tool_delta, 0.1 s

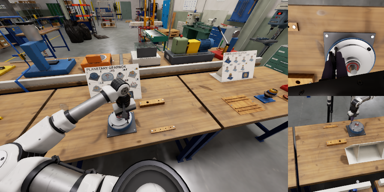R -101 477 329, 1 100 0, -90 1 -43, 5. Base. Camera 607, 0 68 73, 100 0 0

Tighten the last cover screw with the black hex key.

R500500501500499562495 B500500500
